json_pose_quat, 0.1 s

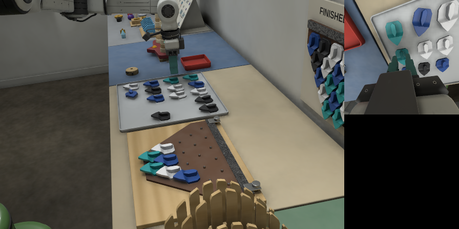R 807 257 856, 0 0 -100, -11 -99 0, 23. Base. Camera 627 -957 1334, 11 87 -48, 98 -18 -10
{"arm": {"position": [0.807, 0.257, 0.856], "rotation": [0.000, -0.999, 0.053, 0.001], "gripper": 0.023}, "base": [0.000, 0.000, 0.000]}

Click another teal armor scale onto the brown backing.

{"arm": {"position": [0.808, 0.256, 0.852], "rotation": [0.001, -0.999, 0.053, 0.001]}}
